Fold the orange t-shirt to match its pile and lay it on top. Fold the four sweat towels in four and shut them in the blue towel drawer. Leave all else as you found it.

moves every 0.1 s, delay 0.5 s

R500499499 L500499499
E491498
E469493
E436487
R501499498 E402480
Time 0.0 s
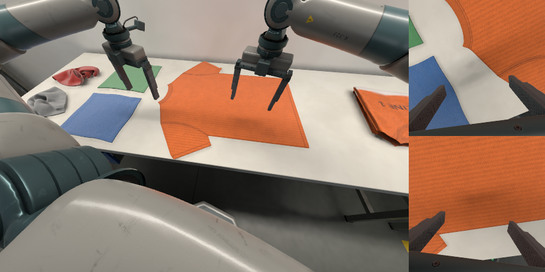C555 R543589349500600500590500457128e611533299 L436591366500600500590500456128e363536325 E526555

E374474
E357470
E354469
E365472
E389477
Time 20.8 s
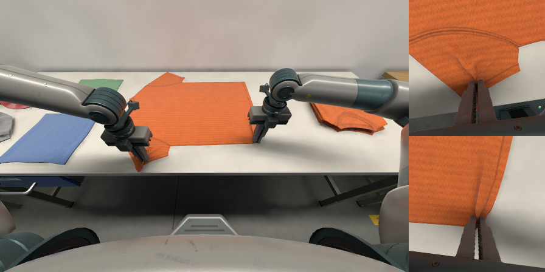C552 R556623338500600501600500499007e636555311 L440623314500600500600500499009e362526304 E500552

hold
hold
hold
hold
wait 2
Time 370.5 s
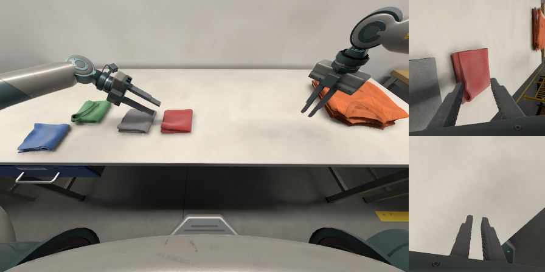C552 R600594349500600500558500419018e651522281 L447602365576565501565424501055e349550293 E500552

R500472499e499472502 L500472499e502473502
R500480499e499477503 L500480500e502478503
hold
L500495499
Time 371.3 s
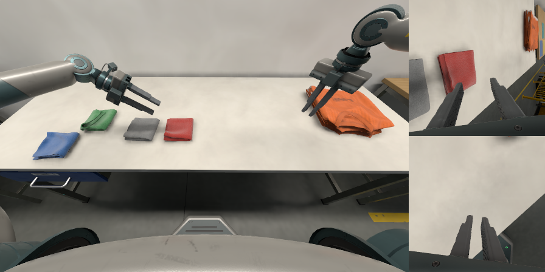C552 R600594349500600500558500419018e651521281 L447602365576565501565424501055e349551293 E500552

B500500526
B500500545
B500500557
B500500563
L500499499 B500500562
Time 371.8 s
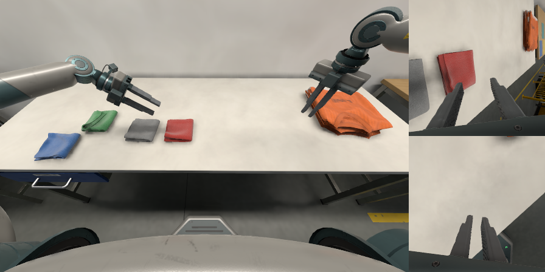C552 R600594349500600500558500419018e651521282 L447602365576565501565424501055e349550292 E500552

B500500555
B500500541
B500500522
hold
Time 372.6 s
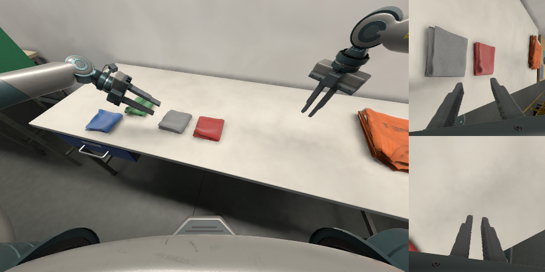C552 R600593349500600500558500419018e651521282 L447602365577564501564423501055e350550292 E500552

E504499
E524496
E555490
E587484
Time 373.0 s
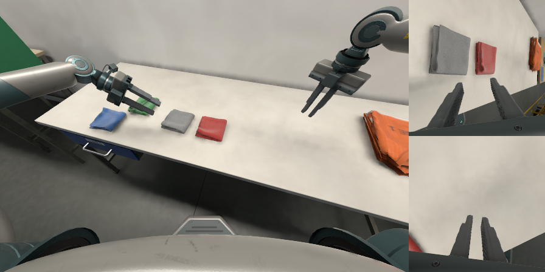C552 R600594349500600500558500419018e651521281 L447602365576565501565424501055e349550293 E500552

E605480
E602481
E578485
hold
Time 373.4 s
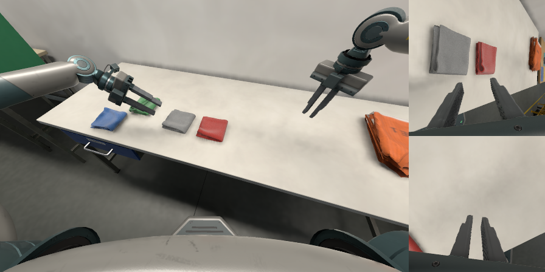C552 R605594345500600500554500416018e653521274 L453602367576565497564424498055e352550299 E502552

hold
hold
hold
hold
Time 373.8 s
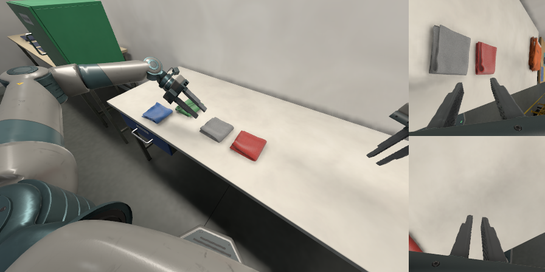C547 R641595293500600500517500401018e658523209 L510604374569565467558424473055e391552351 E526547

hold
hold
L496499501502502500500
L492500502504505501500
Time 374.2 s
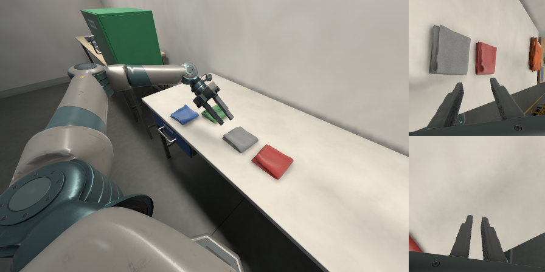C546 R647596277500600500506500400018e655523192 L526604371565565460555424466055e405552362 E532546

L486500505508508501500
L482501507510511502500
L477501508512513502500
L474501510514515502500
L471502511515516503500
L470502511515516503500
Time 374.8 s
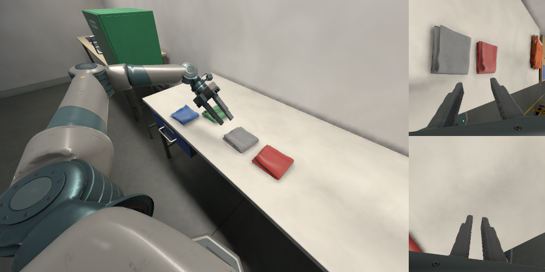C546 R647596277500600500506500400018e655523192 L524604372563566460554425462055e405552362 E532546

L469502511515516503500
L469502511515516503500e495492497
L468502512515517503500
L468502512515517503500
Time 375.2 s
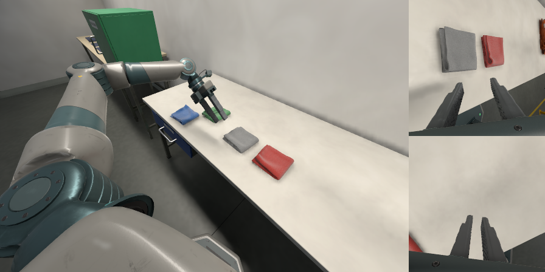C546 R647596277500600500506500400018e655523192 L517605375556573461548433444055e404551361 E532546

L467502512515517503500
L466502512515516503500
L466502512515516503500
L466502513515516503500
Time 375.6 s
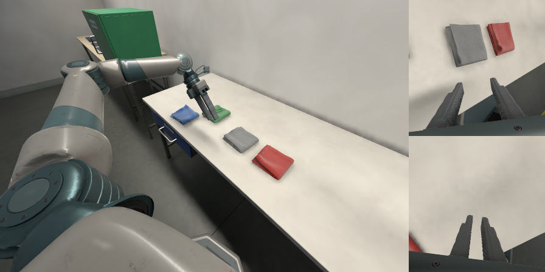C546 R647595277500600500506500400018e655523192 L508606379547581464539445426055e402549360 E532546

L466502513515517503500
L465502513515517503500
L465502513516517503500e484497490
L464502513516516503497e483497489
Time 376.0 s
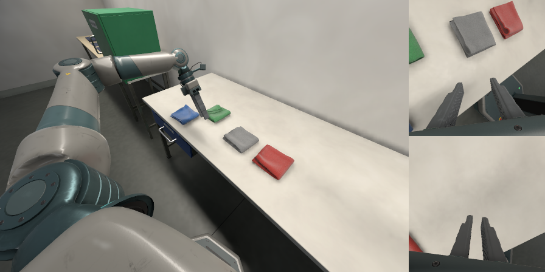C546 R647595277500600500506500400018e655523192 L496606383538588471524460411055e398548358 E532546

L464503513515516502497e482498488
L464504512515517502500
L464506513514517502500
L463508513514517502496
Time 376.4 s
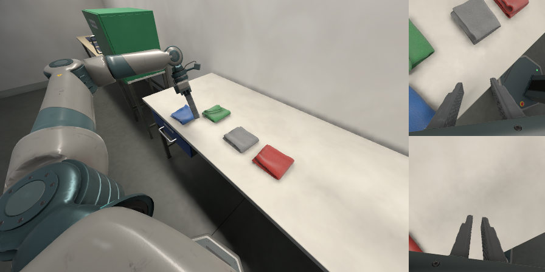C546 R647595277500600500506500400018e655523192 L487607387532592478510474404055e394548355 E532546

L462511513514517501500
L461513513514517501500
L461516512515517501500
L460519512515517501495
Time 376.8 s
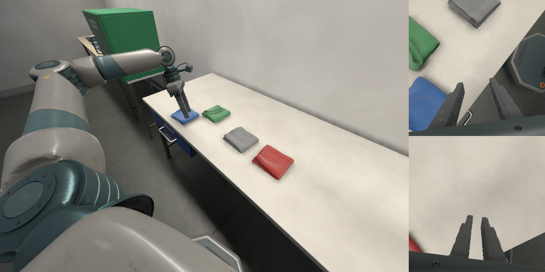C546 R647595277500600500506500400018e655523192 L476609392527596489492490401052e387548351 E532546

L459521512514517501500
L459523512514518501500
L458524512514518501500
L458526512515517502496
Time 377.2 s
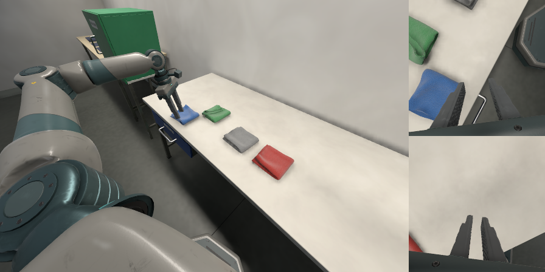C546 R647595277500600500506500400018e655523192 L464613396525597498474505404048e380550345 E532546

L457527512515517501500
L458528512514517501500
L459527511513516501500
L462525510513515501497
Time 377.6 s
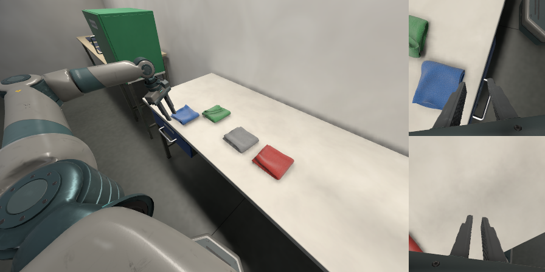C546 R648595277500600500506500400018e655523192 L452620400524597508456519412043e372553337 E532546

L467521509511512501500
L474516506509510501500
L483510504
hold
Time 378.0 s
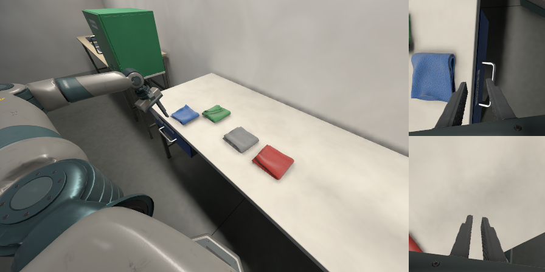C546 R648595277500600500506500400018e655523192 L439629404526595518441530425039e365555329 E532546

hold
hold
hold
L501504499
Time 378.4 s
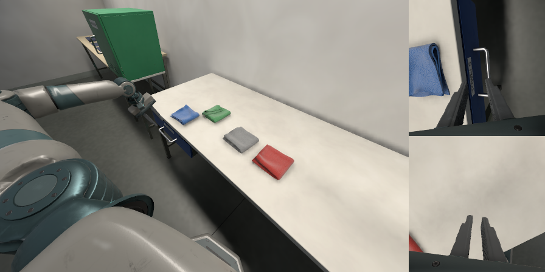C546 R648595277500600500506500400018e655523192 L430635407528593524432537436036e361556323 E532546

L501510499
L501520499
L501528500
L501534500
L501536501501500500497
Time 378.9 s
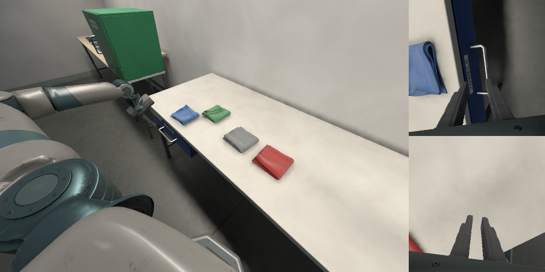C546 R648595277500600500506500400018e655523192 L429636407528593525432537437036e361556323 E532546

L502536501
L503536501
L504536502
L505535504
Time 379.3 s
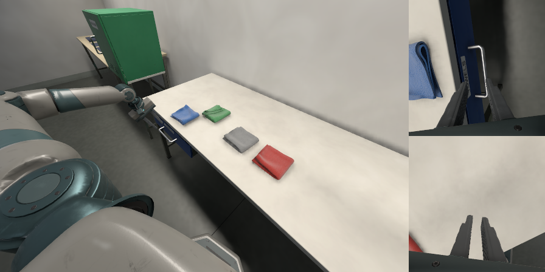C546 R648595277500600500506500400018e655523192 L429644407528593525432537437036e362556325 E532546

L507535506
L508533507e517506522
L508528506
L507521505
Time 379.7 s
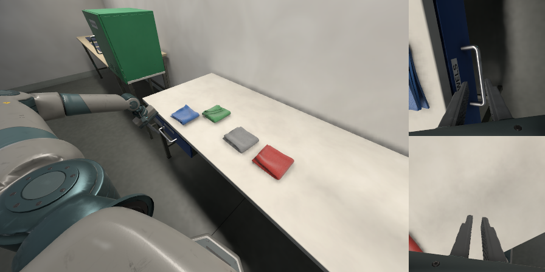C546 R648595277500600500506500400018e655523192 L430656408528593525432538437033e365558329 E532546

L504512503
hold
hold
hold
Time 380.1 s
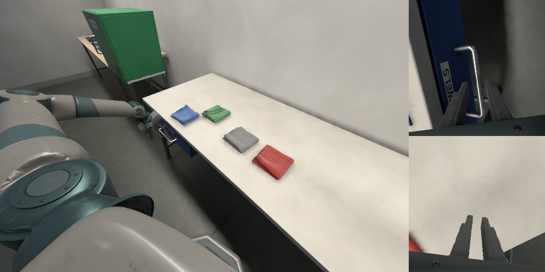C546 R648596277500600500506500400018e655523192 L433668410528593525432538437033e369560334 E532546

hold
L500501499500500500494
L500502499
L500503499500500500494
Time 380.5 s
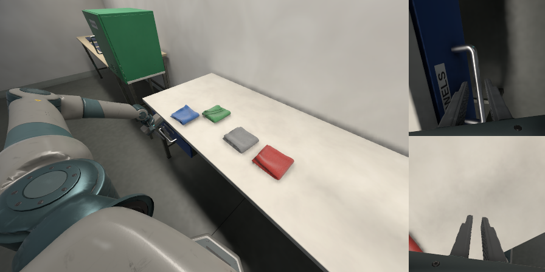C546 R648596277500600500506500400018e655523192 L433670411528593525432538437033e371561337 E532546

L500503499500500500494
L500502499500500500494
L500501499500500500494
L500499500500500500494
L500499500500500500495
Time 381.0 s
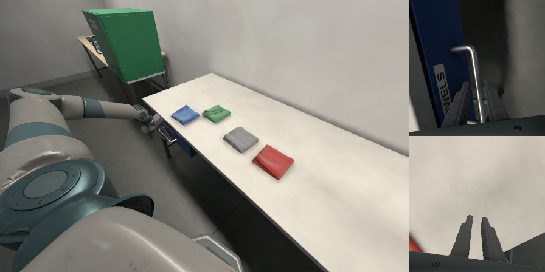C546 R648596277500600500506500400018e655523192 L433671411528593525432538437025e372561337 E532546

hold
L500499499500500500495
hold
hold
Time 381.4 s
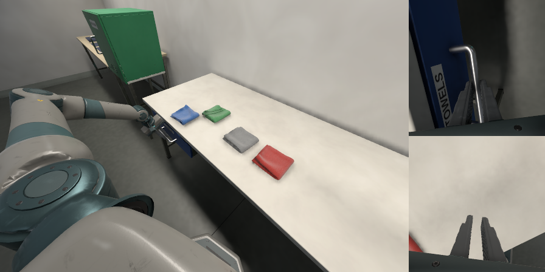C546 R648596277500600500506500400018e655523192 L433672411528593525432538437014e372561337 E532546

L498499497
L495499495
L491499491
L487499487
L483499484
L481499483
L481499482
L480499482
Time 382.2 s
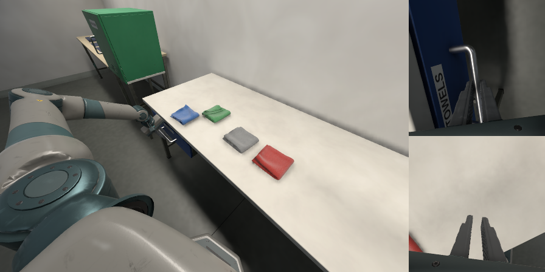C546 R648596277500600500506500400018e655523192 L433672410528593525431538438014e371561336 E532546

L480499481
L480499481
L480499481
L480499482
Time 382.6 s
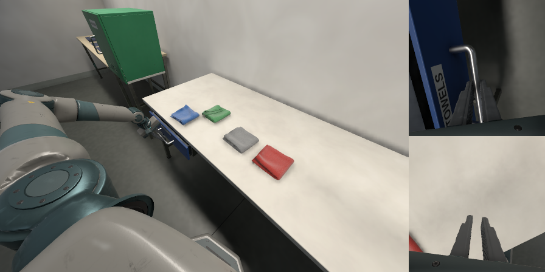C546 R648596277500600500506500400018e655523192 L428672406528593525431538438014e367560332 E532546

L481499483
L483499484
L485499486
L488499489
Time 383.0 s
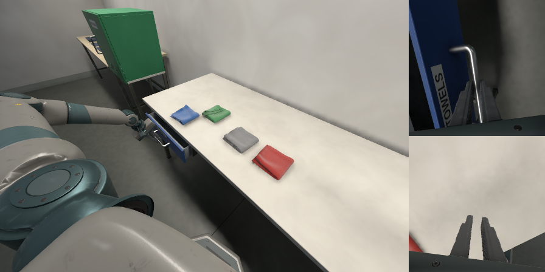C546 R648596277500600500506500400018e655523192 L422672401528593526431538438014e363559327 E532546

L492499492
L495499495
hold
hold
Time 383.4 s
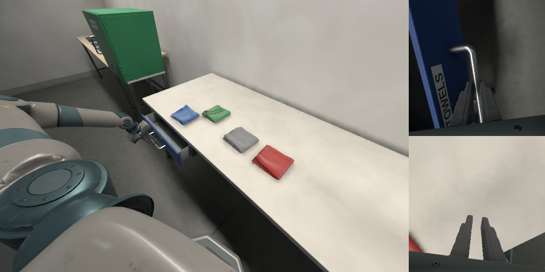C546 R648596277500600500506500400018e655523192 L417672396528593526431538438014e360558322 E532546

hold
L497499497
L495499495
L491499492
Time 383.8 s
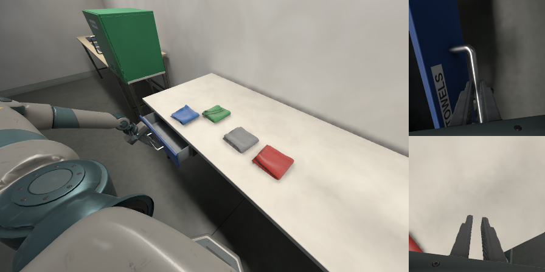C546 R648596277500600500506500400018e655523192 L415672395528593525431538438014e359557321 E532546

L488499489
L486499487e494499487
L484499485e492500485
L484499485
L483499484
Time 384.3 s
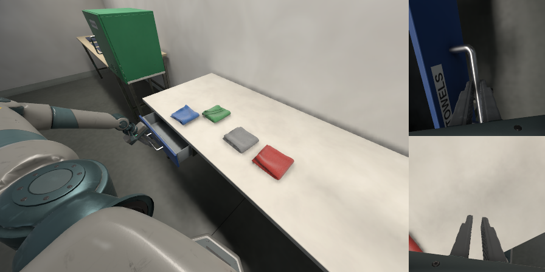C546 R648596277500600500506500400018e655523192 L414672394528593525431538438014e359557320 E532546

L483499484
L483499484
L483499484
L483499484
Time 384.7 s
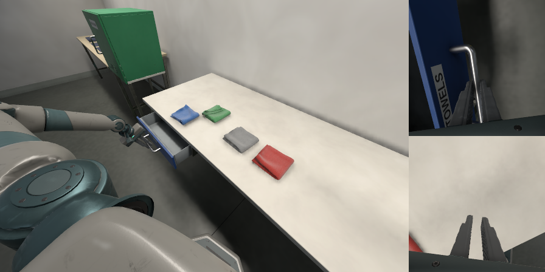C546 R648595277500600500506500400018e655523192 L410671390528593525431538438014e356556315 E532546

L483499484
L484499485
L484499485
L483500484
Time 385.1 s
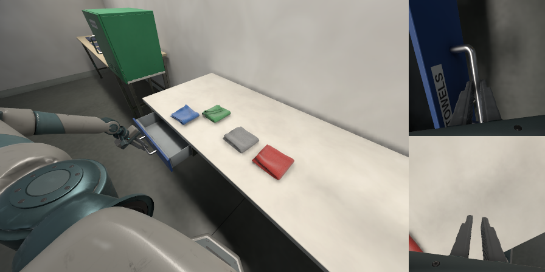C546 R648595277500600500506500400018e655523192 L405671386528593525431538438014e354555310 E532546

L483500484
L483500484e493500484
L484500485e494500484
L485500486e495500486
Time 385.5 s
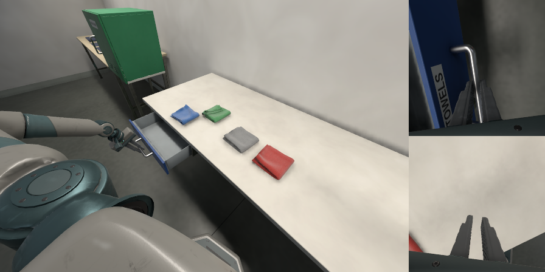C546 R648595277500600500506500400018e655523192 L400671381528593525431538438014e352554306 E532546

L487500488
L490500490
L493500493
hold
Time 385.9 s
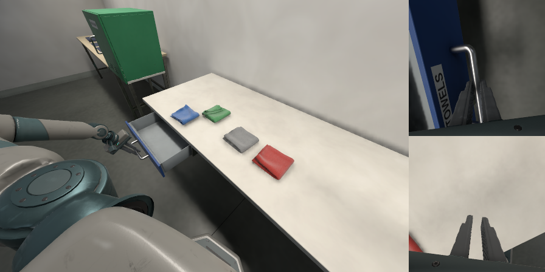C546 R648595277500600500506500400018e655523192 L395671377528592525431538438014e350553301 E532546

hold
hold
hold
L498500497
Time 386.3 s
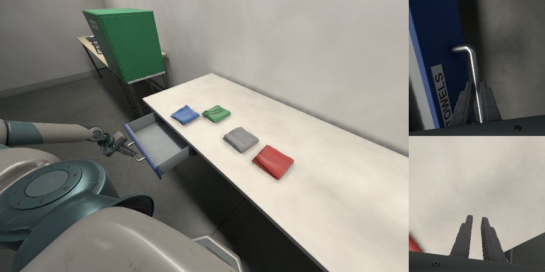C546 R648596277500600500506500400018e655523193 L392672374528593525431538438014e349553298 E532546

L497500496
L494500494
L492500492
L491500491
L490500490
L490500490
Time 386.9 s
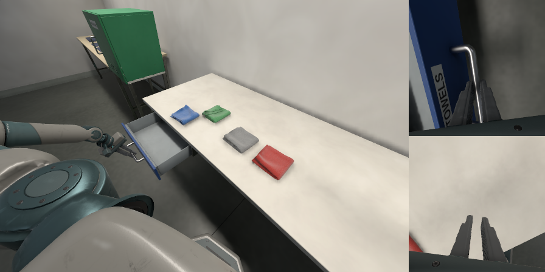C546 R648596277500600500506500400018e655523193 L392672374528593525431538438014e349553297 E532546

L490500490
L492500492
L493500493
hold
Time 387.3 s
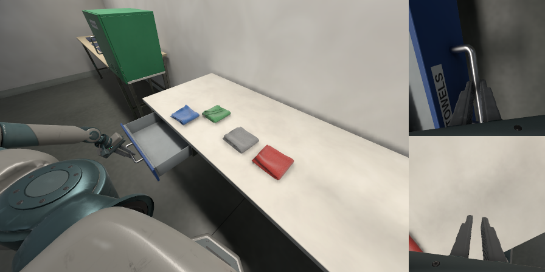C546 R648596277500600500506500400018e655523193 L389672372528593525431538438014e348553295 E532546

hold
hold
hold
L499500499500500500520
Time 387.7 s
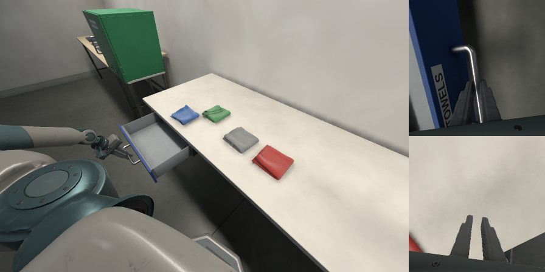C546 R648596277500600500506500400018e655523193 L387672370528593525431538438014e347552292 E532546

hold
hold
hold
hold
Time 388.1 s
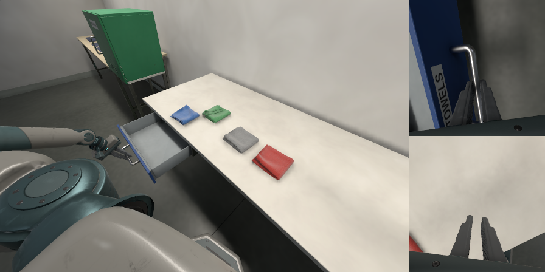C546 R648596277500600500506500400018e655523193 L386672369528593525431538438014e347552292 E532546

hold
hold
L498491496
L495483494
L492472491
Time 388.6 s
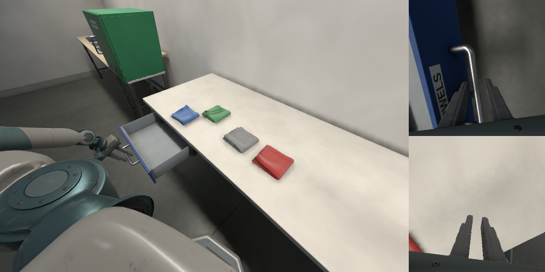C546 R648596277500600500506500400018e655523193 L386672369528593525431538438034e347552292 E532546

L491464491500499500500
L494454493498497501500
L497448496496495501500e497483477
L502442500494493502500
L505441503493491502500
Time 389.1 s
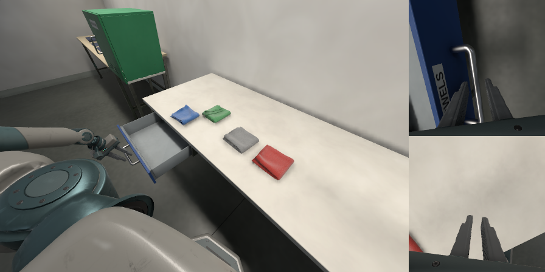C546 R648596277500600500506500400018e655523193 L385668368528593525431538438034e346551288 E532546

L509444506493489502500
L512450507493488502500
L517459511494486502500
L521466514495484503500
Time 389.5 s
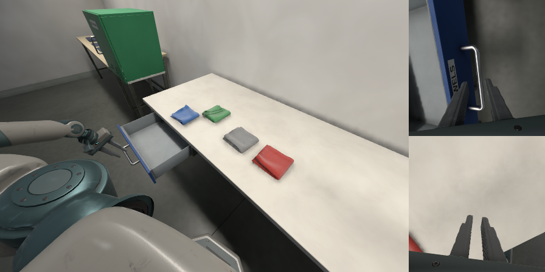C546 R648596277500600500506500400018e655523193 L384651367525594523434534433034e345545281 E532546

L527472518497482503500e505499525
L533474521498481503500
L539476525498481502500
L544477527498481502500
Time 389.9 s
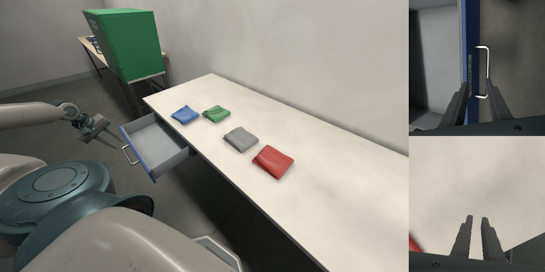C546 R648595277500600500506500400018e655523193 L387637369521596520442528424034e346540281 E532546

L548480530498480502500
L551482531498480502500
L553484532498480502500
L554486532498481502500
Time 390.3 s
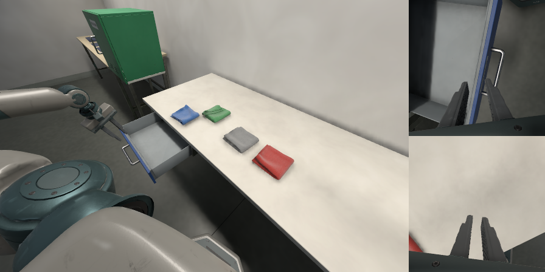C546 R648596277500600500506500400018e655523193 L396629375514597520457524413034e348540290 E532546

L552489531498481503500
L551491529498481503500
L548494528499481502500
L546496527500480502503
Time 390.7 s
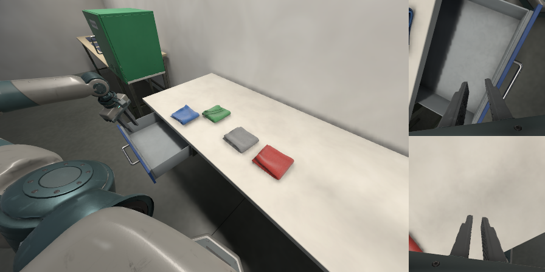C546 R648596277500600500506500400018e655523193 L411623385507598519476520405034e353544306 E532546

L544498525502480501500
L543498525503480501503e541518546
L542499524503481501500
L541499524503481501500
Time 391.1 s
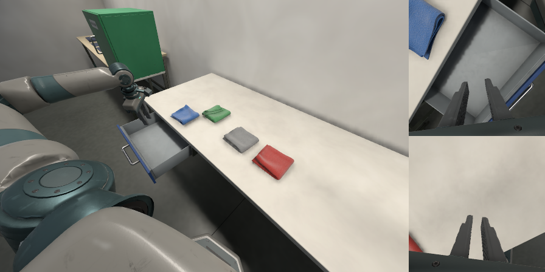C546 R648596277500600500506500400018e655523192 L427620394501598518496518402034e363553326 E532546

L541500524503481501500
L541502524503481501504
L541502523503481501500
L540503523503481501500
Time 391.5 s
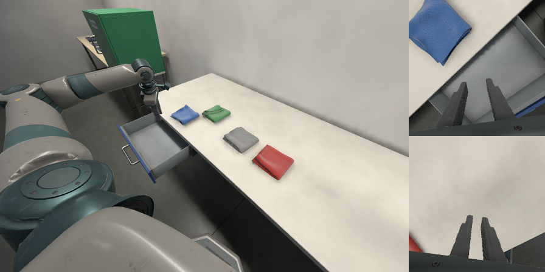C546 R648596277500600500506500400018e655523192 L440620403496598519517519403038e374559340 E532546

L540504522503481501500
L539506521503481501503
L537507520503482501500
L534507518503483501500
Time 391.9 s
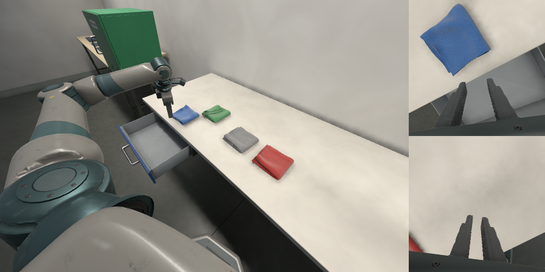C546 R648596277500600500506500400018e655523192 L453621410491598520536522409042e388564351 E532546

L528506515503486501500
L522505512503489501500e530503512
L513503507502493500500
hold
